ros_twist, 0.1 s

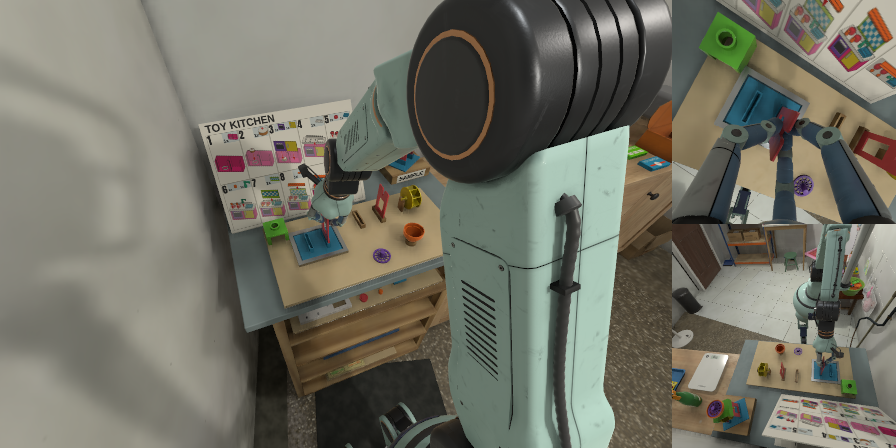R 495 -98 108, 39 -4 -92, -19 -98 -4, 1, tips 0 -10 146, 6 5 146, -6 5 146. Camera 42 166 634, 58 -38 -72, -55 -84 0

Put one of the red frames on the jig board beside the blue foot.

twist: {linear: {x: 0.001, y: 0.004, z: -0.028}, angular: {x: -0.08, y: 0.01, z: 0.00}}
gripper: {position: 0.000}
thumb: {thumb_x: 0.000, thumb_y: 0.000, thumb_z: 0.000}
index: {index_x: 0.000, index_y: 0.000, index_z: 0.000}
middle: {middle_x: 0.000, middle_y: 0.000, middle_z: 0.000}
